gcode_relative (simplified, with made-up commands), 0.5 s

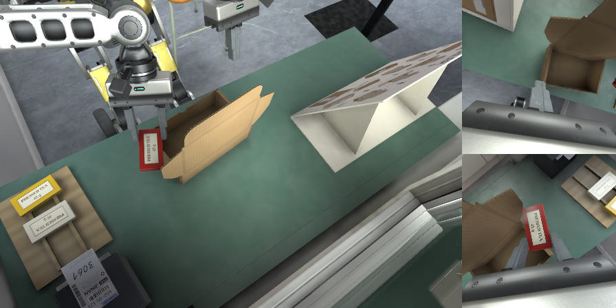R 492 -140 134, 44 -22 -87, -46 -89 -2, 45. L 431 112 170, 34 -6 -94, 7 -99 9, 0. Base. Camera 788 -218 663, -29 32 -90, 58 81 11

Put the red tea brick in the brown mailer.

T1 G91 G1 X-28.6 Y71.1 Z8.4 A-0.5 B0.6 C20.5 S35.2
T2 G91 G1 X0.0 Y0.0 Z0.0 A0.0 B0.0 C0.0 S0.1
